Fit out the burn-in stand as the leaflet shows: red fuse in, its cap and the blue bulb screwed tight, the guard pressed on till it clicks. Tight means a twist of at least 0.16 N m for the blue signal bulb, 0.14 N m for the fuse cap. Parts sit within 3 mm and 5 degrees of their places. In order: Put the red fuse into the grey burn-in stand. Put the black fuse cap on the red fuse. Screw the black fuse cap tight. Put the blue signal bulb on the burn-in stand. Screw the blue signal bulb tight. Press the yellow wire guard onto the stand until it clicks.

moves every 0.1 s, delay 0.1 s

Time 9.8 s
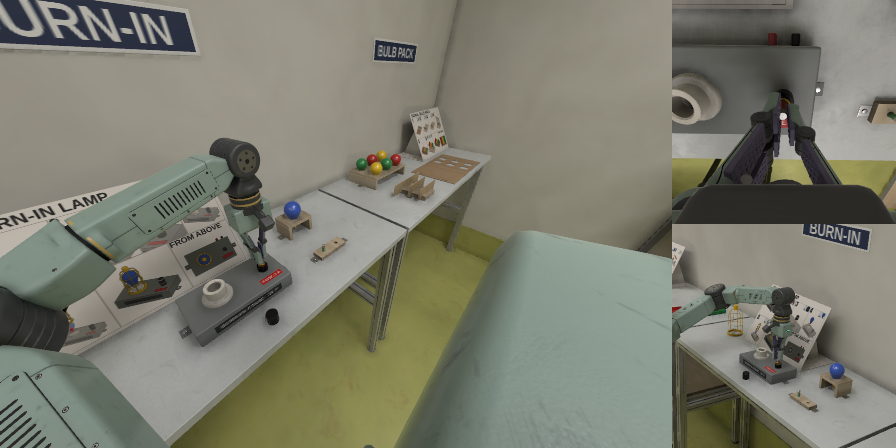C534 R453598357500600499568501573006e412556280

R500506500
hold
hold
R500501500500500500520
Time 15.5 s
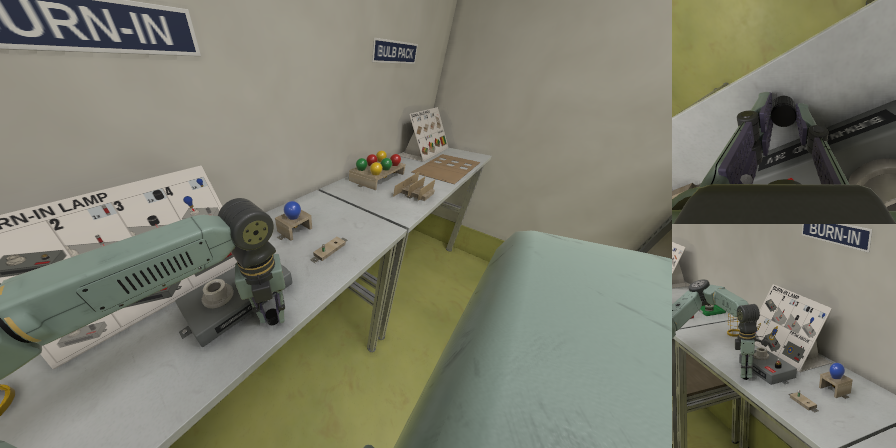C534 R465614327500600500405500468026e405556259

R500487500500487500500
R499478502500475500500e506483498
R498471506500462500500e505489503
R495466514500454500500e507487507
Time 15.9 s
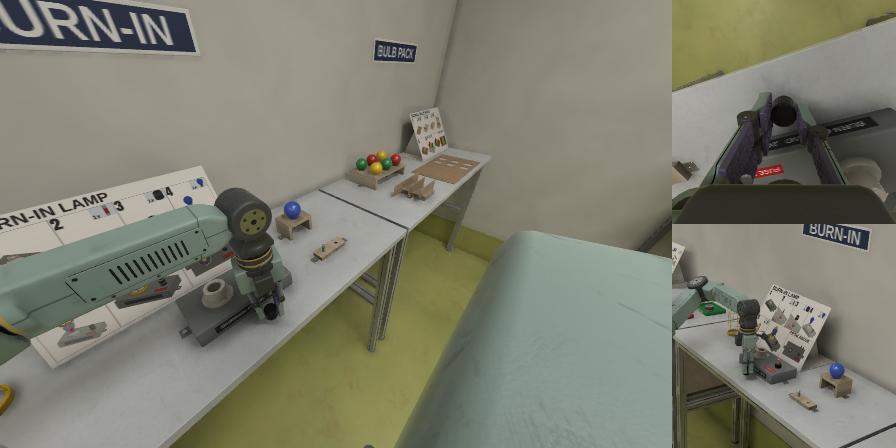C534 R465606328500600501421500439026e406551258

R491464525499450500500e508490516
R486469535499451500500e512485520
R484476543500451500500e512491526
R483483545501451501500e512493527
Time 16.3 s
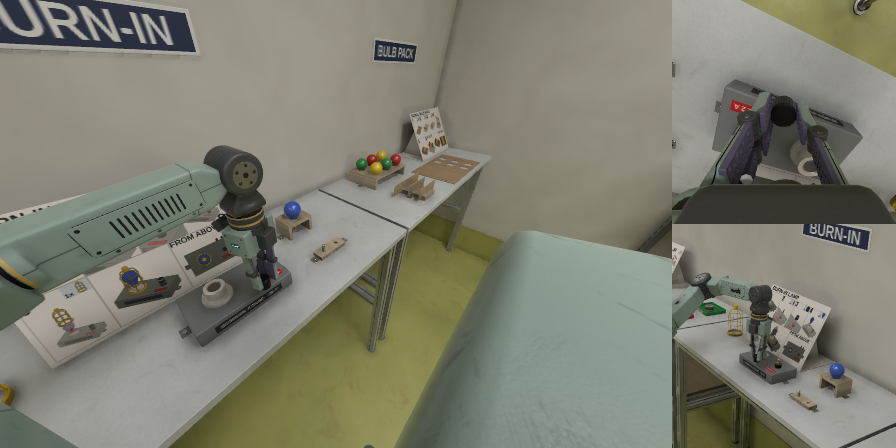C534 R459593341501600499481500402026e411546266

R483489543500450501500e514491525
R485495536500453501500
R490502525501460501500e510492512
R494505515502471501500e503500507
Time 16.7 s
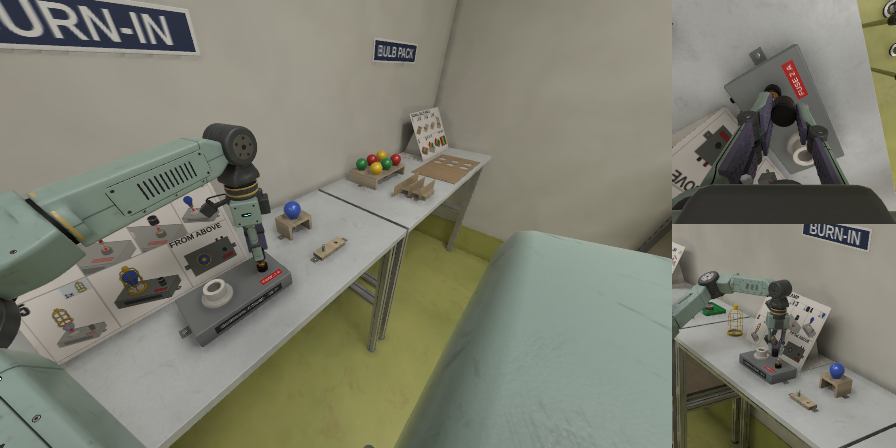C534 R454590356500600499546499411026e416542275

R497504506501486500500e499504503
hold
R500500500500500500500
hold
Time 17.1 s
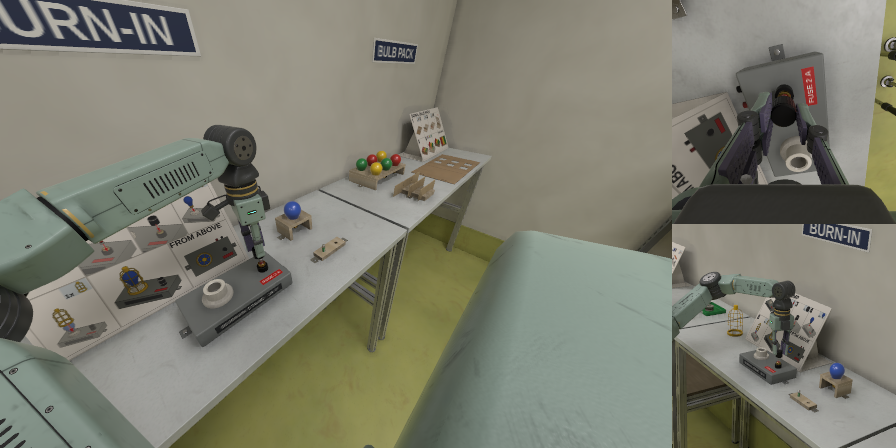C534 R453591357500600500556500417026e416543276

R501504500500497500500
R501510499500492500500
R501514499500488500500
R500514500500487500500
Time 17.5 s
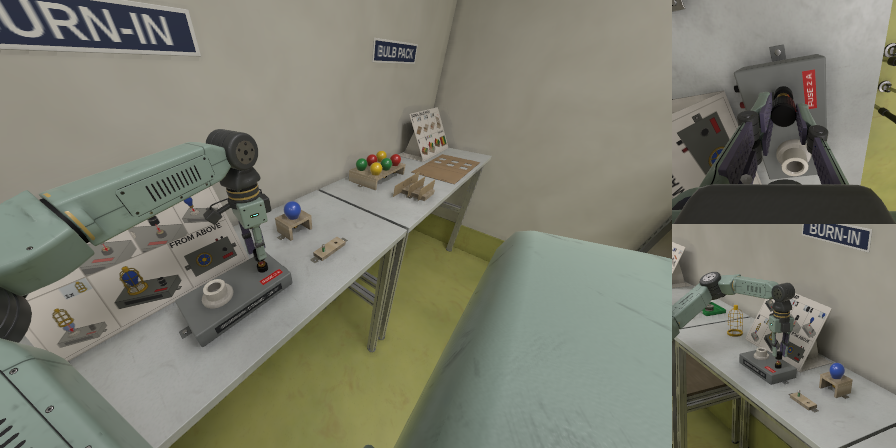C534 R453594357500600500562500422026e416543276

R500513500500489500500
R500510500
R500506500500512500500
R501504500500537500500
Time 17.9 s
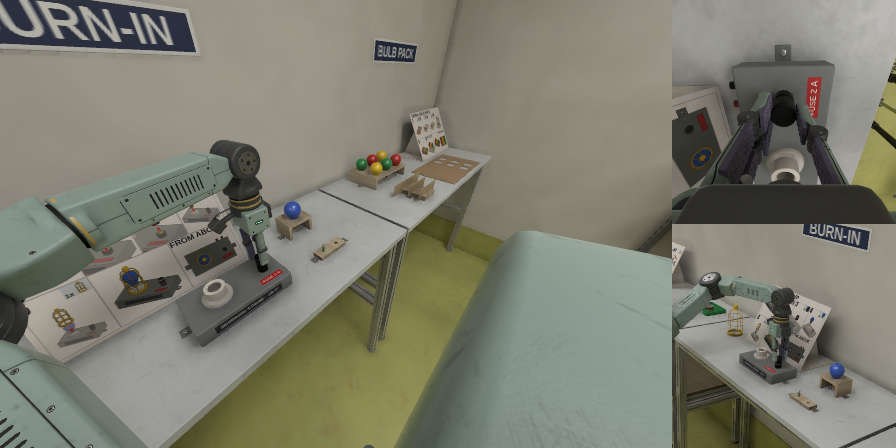C534 R453598357500600500567500426026e415544276

R500504500500556500500
R500504500500562500500e493523506
R500504500500564500500e493525507
R501504500500564500500
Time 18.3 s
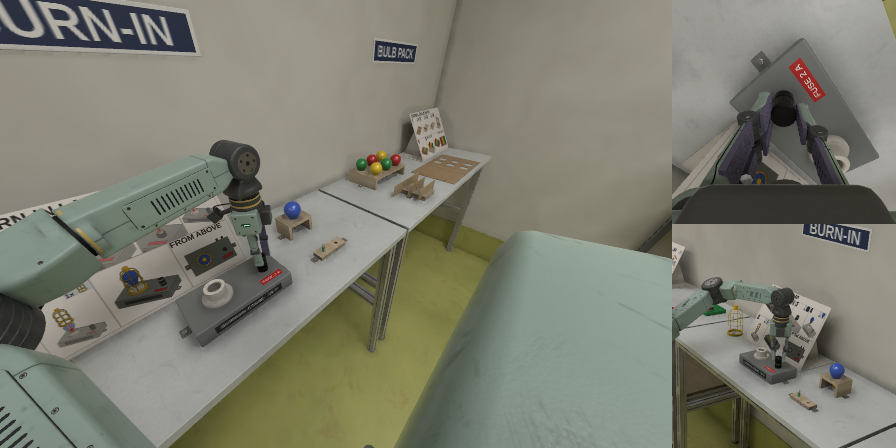C534 R453598357500600500502500400026e413549277

R501504500500563500500
R501504500500563500500
R501503500500563500500e499504501
R501503500499563500500
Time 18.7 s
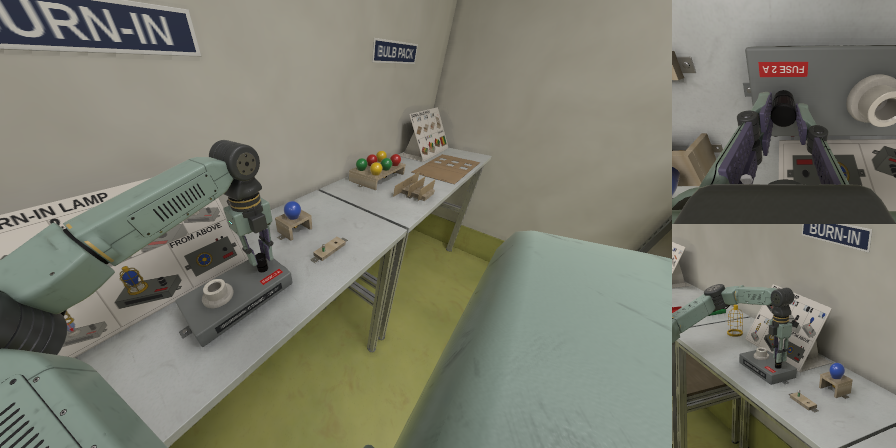C534 R453598357500600500423500436026e412557279

R501503500500563500500e500501500
R501503500500563500500e500499499
R501503500500564500500
R501503500499564500500e500499500
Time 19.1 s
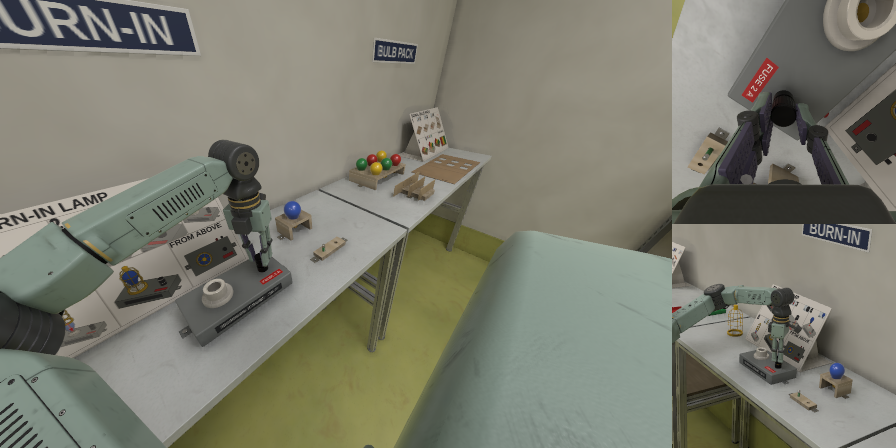C534 R453598357500600501402500520026e412557279

R501503500499564500500
R501503500500564500500e500501500
R501503500500564500500e500499499
R501503500500565500500
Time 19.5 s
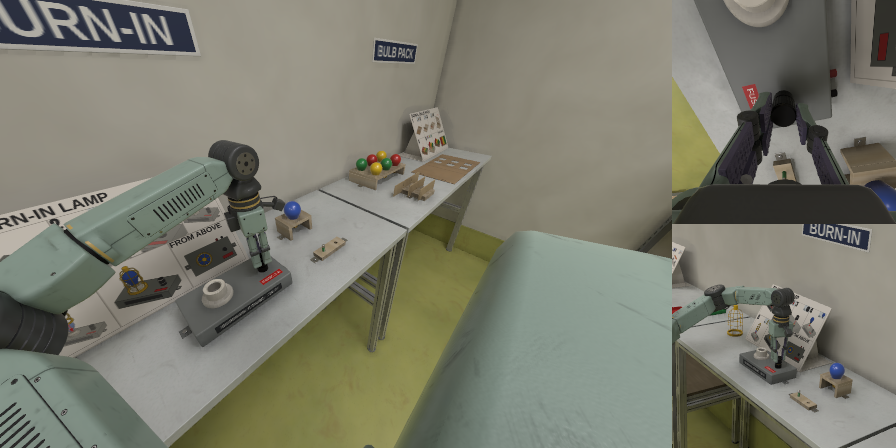C534 R453598357500600500464500593026e412557279

R501503500500565500500e500499500
R501503500500563500500e500500500
R501503500500563500500
R501503500500564500500e500501500
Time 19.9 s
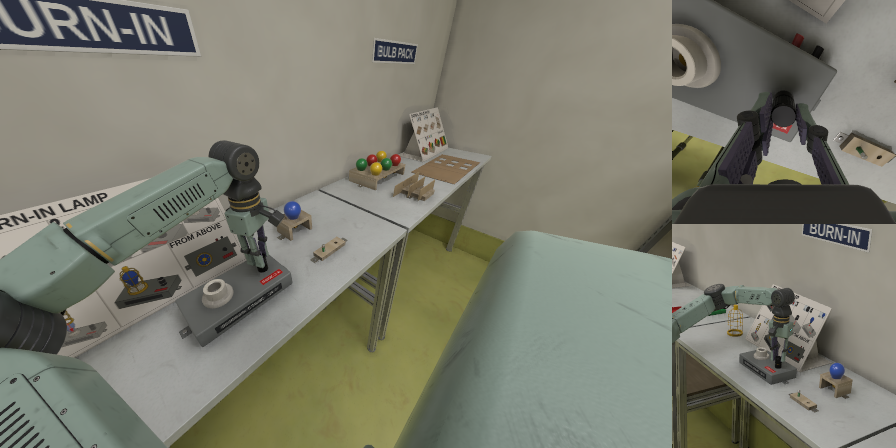C534 R453598357500600500541500591026e412557279

R501503500500563500500
R501503499500564500500e500500500
R501503499500565500500e500498499
R501503499500565500500
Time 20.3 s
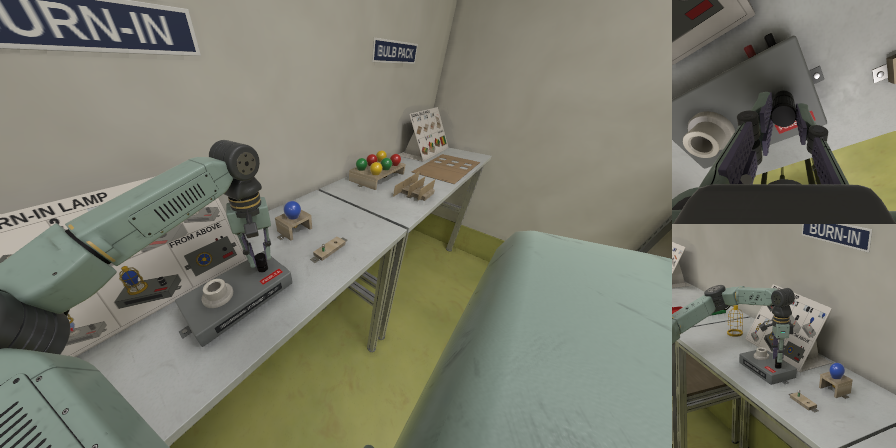C534 R453598357500600500599500514026e412557279

R501503500500550500500
R501503500500526500500
R501503500500508500500
hold
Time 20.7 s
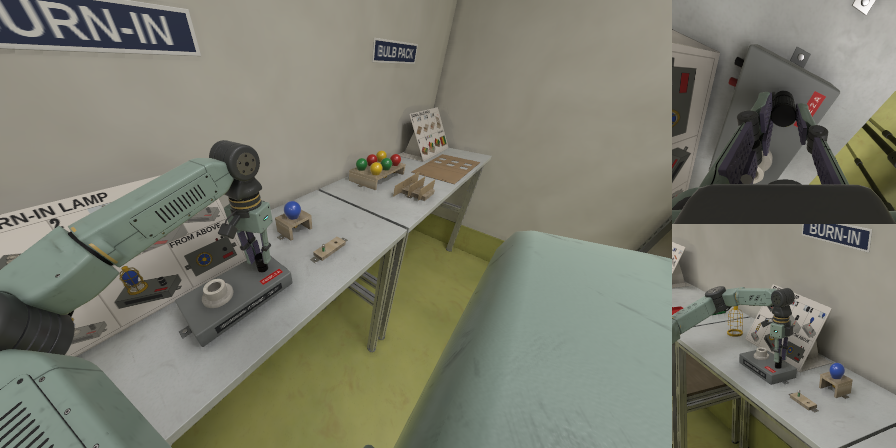C534 R453598357500600500595500470026e411559280

hold
R500503500500500500510
hold
hold
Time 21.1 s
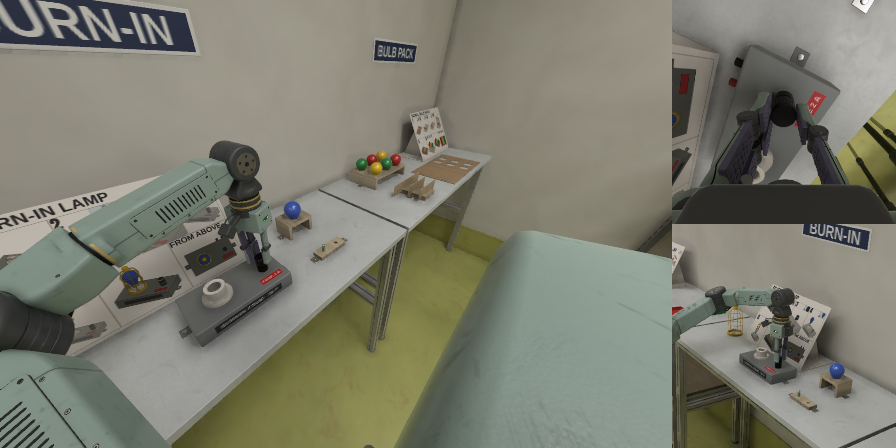C534 R453598357500600500595500469029e411559280

hold
R500499500500487500500
R500498500500463500500
R500497499500446500500
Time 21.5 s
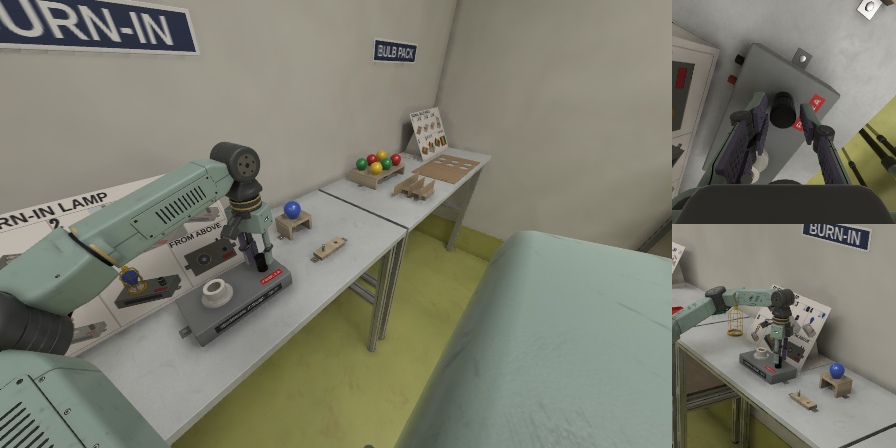C534 R453599357500600500598500481036e411559280

R500498499500438500500
R500500500500438500500e504480493
R500500501500436500500
R500499500500438500500
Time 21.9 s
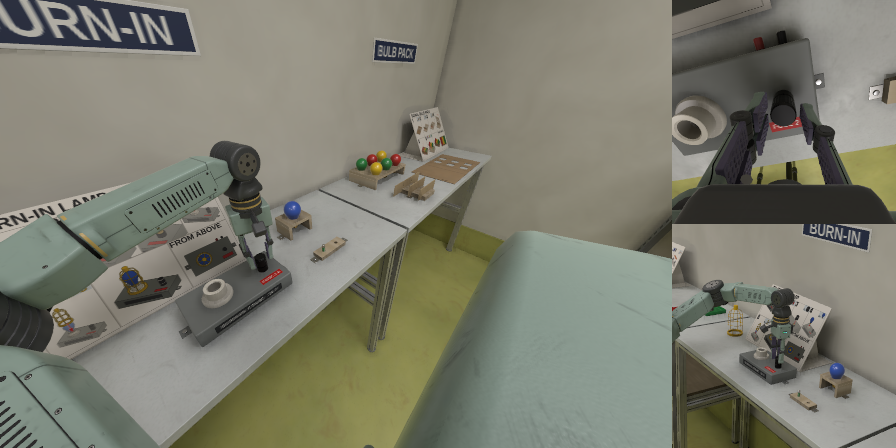C534 R453598357500600500569500572036e413550277

R500500500500438500500e501496498
R500500500500438499500
R500501500500438500500e499503500
R500499500500437500500e500499499
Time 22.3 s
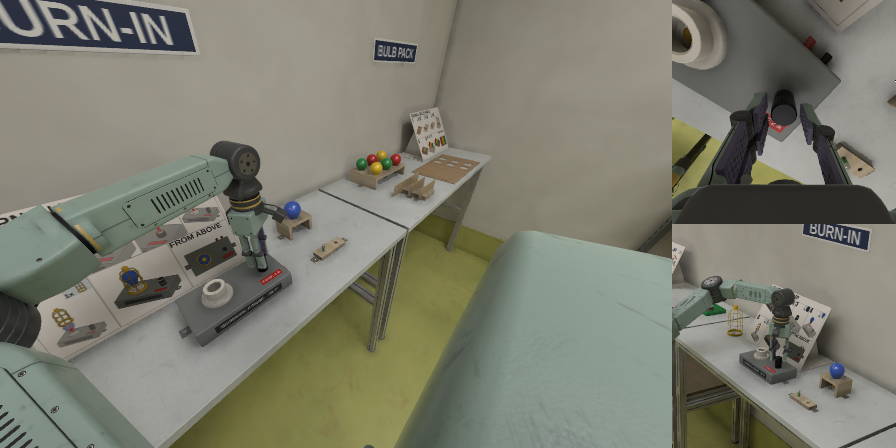C534 R453598357500600500499500600036e414548277

R500500500500437500500e498504500
R499500500500437500500e500499499
R500501500500439500500e500500500
R500500500500438500500e500498499
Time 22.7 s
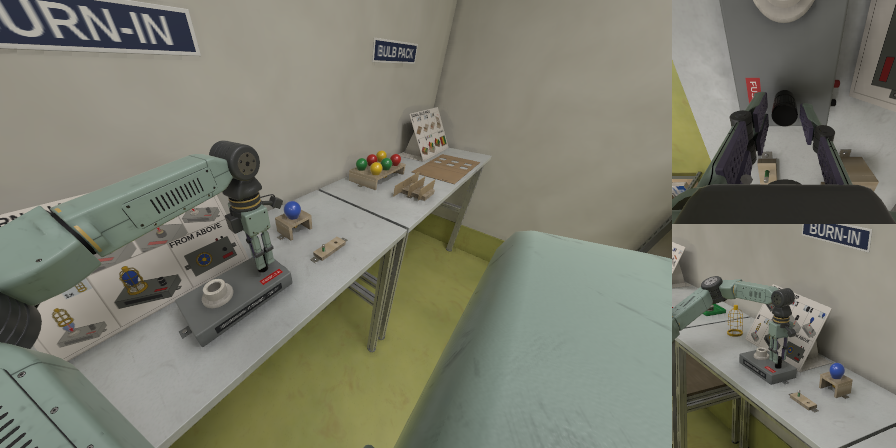C534 R453598357500600500415500552036e414548276

R500500500500438500500e499502501
R500500500500450500479e498506501
R500500500500474500500
hold
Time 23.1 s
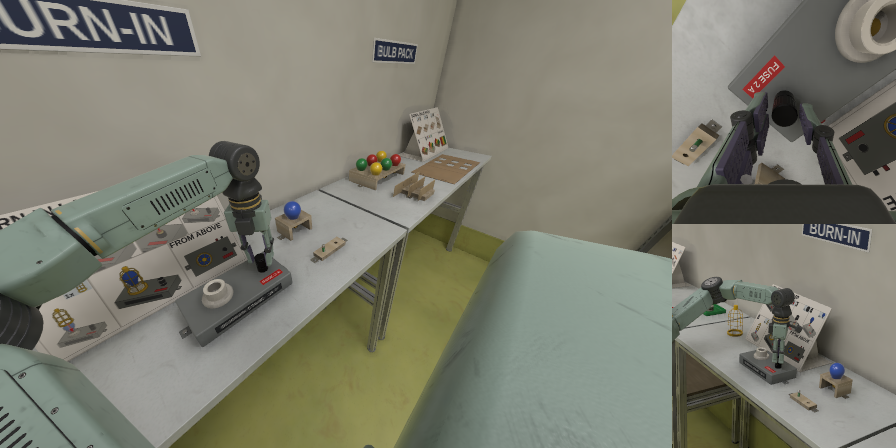C534 R453598357500600500401500490033e414549277

hold
hold
hold
R501500500500500500500
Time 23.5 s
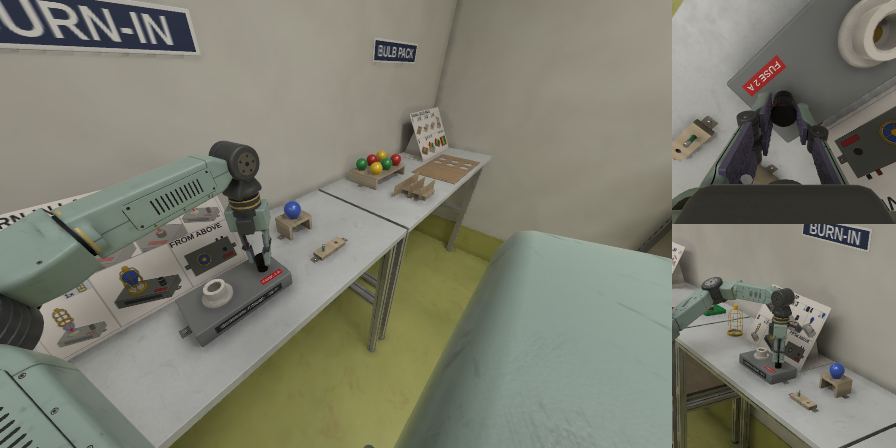C534 R453598357500600500401500488026e414549277

hold
R501500500500513500500
R501500500500537500500
R501500500500556500500
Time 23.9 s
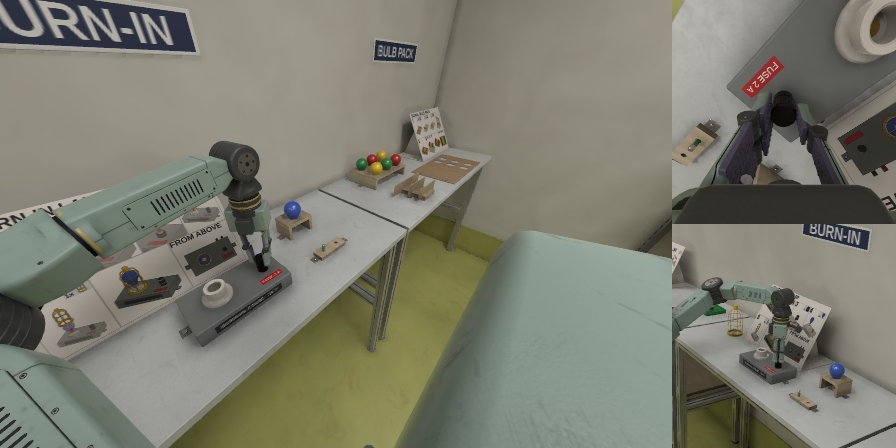C534 R453598357500600500400500500026e413550277

R501500500500563500500
R501500500500563500500
R501500500500564500500e498511504
R501500500500565500500e500502501
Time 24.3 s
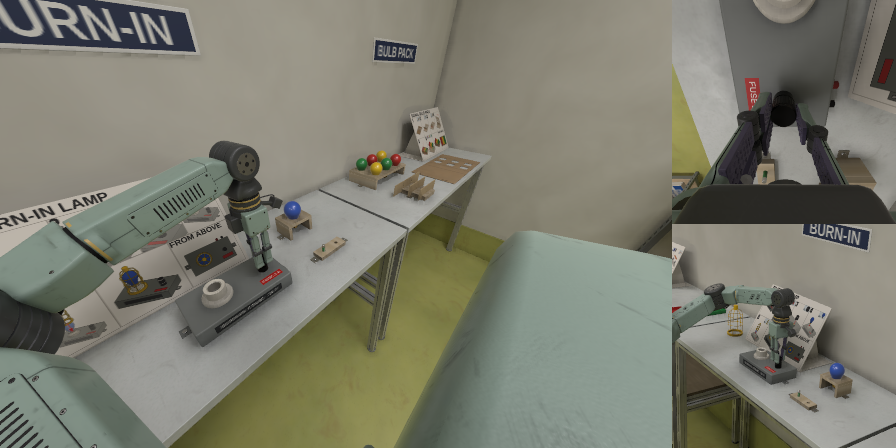C534 R453598357500600500436500577026e412556279

R501500499500563500500
R501500499500564500500e500498499
R501499499500563500500
R501499499500564500500e500501501
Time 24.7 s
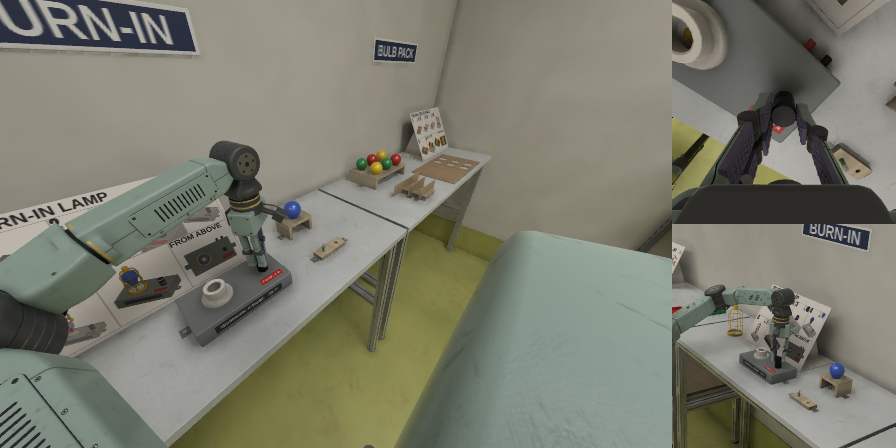C534 R453598357500600500520500598026e412557279

R501499499500564500500e501497499
R501499499500564500500
R501499499500563500500e500498499
R501499499500562500500e500497499
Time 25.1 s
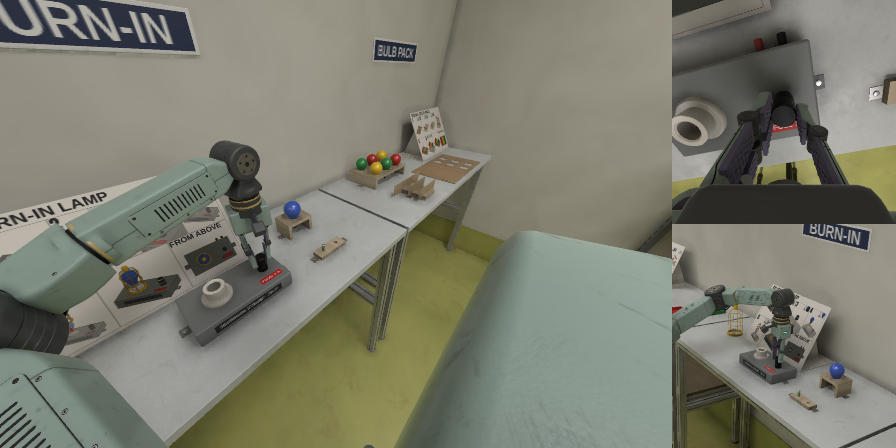C534 R453598357500600500589500546026e412557279

R501499499500564500500
R500499499500551500500
R500499500500526500500
hold
